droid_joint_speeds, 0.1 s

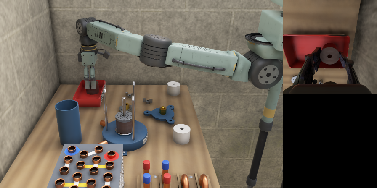R joints -10 101 95 55 -102 -92 -48, 860 -199 46, 0 0 -100, 6 -100 0, 54. Torso joints 617. Base. Camera 563 933 568, 6 -89 -45, -100 -7 0

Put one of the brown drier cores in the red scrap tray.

[-0.01, -0.01, 0.00, 0.01, 0.01, 0.01, 0.00, 0.46, 0.000, 0.000, 0.000, 0.00]
